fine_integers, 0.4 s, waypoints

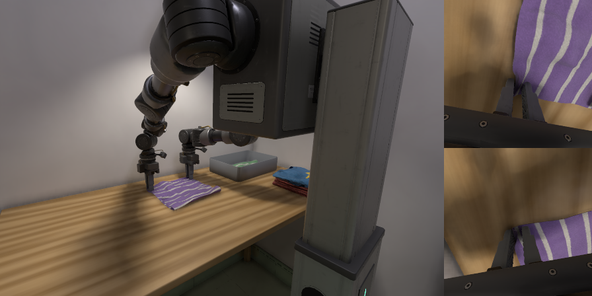R 637 -102 13, -3 0 -100, -100 0 3, 15. L 629 114 13, -4 0 -100, -100 0 4, 14. Base. Camera -255 498 391, 72 -66 -21, -67 -74 2
63704,-10200,1322,22100,-22047,-390,1487,62879,11376,1311,21998,-22058,-434,1416,0,0,0

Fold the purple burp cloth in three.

63434,-10293,943,22062,-22066,-395,666,62685,11386,900,22040,-22041,-491,597,2,0,0
